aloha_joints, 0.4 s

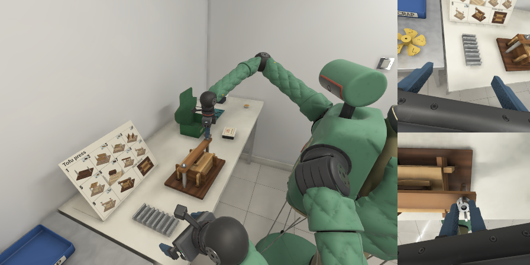R joints 117 25 -109 114 -70 75 60, 637 37 182, 0 0 -100, 37 -93 0, 20. L joints -41 47 81 139 -88 84 3, 376 612 232, 73 -16 -66, -15 -99 8, 110. Torso joints 547. Base. Camera 139 871 753, 48 -72 -50, -83 -55 0
[-0.713, 0.821, 1.412, 2.431, -1.528, 1.472, 0.054, 1.00, 2.038, 0.440, -1.904, 1.984, -1.228, 1.302, 1.049, 0.18, 0.547, 0.000, 0.000, 0.000]

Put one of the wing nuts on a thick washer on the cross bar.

[-0.712, 0.822, 1.413, 2.431, -1.527, 1.472, 0.055, 1.00, 2.040, 0.438, -1.908, 1.983, -1.228, 1.299, 1.048, 0.49, 0.547, 0.000, 0.000, 0.000]
